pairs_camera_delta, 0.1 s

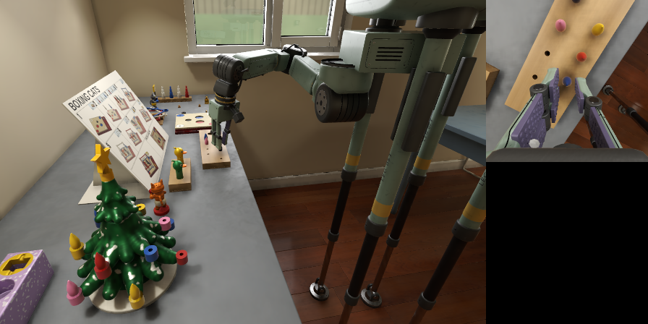R -76 -72 886, -14 78 61, 76 -31 57, 21. Base. Camera 422, 1 -88 -48

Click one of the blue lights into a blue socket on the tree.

position x=+0 y=+11 z=+6 rotation rx=+0.0 ry=+0.0 rz=+0.1
